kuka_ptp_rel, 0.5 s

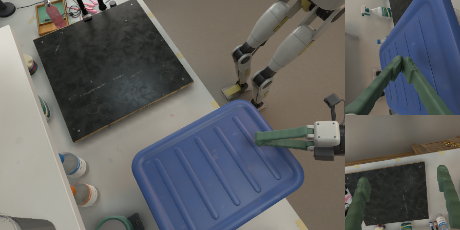R joints 165 9 -104 105 -71 46 -172, 431 -46 443, 0 0 -100, 0 100 0, 124. L joints 48 88 -34 108 -23 16 163, 602 448 268, 67 -57 -48, -35 32 -88, 0. Torso joints 490. Camera 868 507 839, -17 -37 -91, -87 49 -4

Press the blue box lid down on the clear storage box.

R: PTP_REL {A1 0.07, A2 -0.05, A3 0.03, A4 -0.04, A5 -0.03, A6 0.05, A7 0.02}
L: PTP_REL {A1 21.71, A2 -21.92, A3 0.74, A4 -27.27, A5 -35.26, A6 4.54, A7 -24.67}
